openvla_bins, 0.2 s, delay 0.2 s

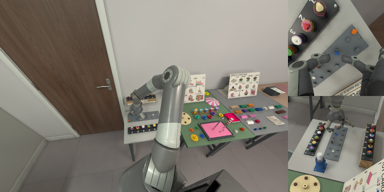R -67 202 952, -3 74 68, -77 -45 45, 29, tips 0 -28 158, 30 125 157, 0 25 160, -30 125 157. Camera 825, 0 -75 -66

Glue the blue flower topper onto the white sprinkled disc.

128 131 133 129 123 124 50 128 128 128 128 128 128 128 128 128 128 128 128
